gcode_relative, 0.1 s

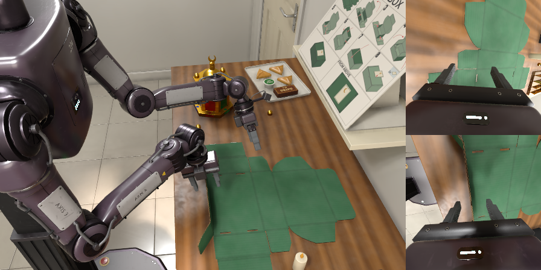R 420 29 960, 20 0 -98, 98 -1 20, 60. L 608 210 951, 25 -41 -87, -1 -91 43, 85. Base. Camera 382 -661 1796, 4 74 -67, 100 -8 -4

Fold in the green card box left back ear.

T1 G91 G1 X0.1 Y-0.1 Z-6.6
T2 G91 G1 X-0.1 Y0.3 Z0.2 A0.0 B0.0 C0.3 S85.0
